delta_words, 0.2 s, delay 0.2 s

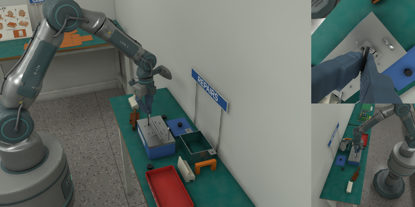R -61 736 1120, 0 100 -1, 68 0 73, 3. Base. Camera 898, -2 53 85, 100 3 0

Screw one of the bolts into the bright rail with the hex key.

R right 2 down 1 cw 54 close 2
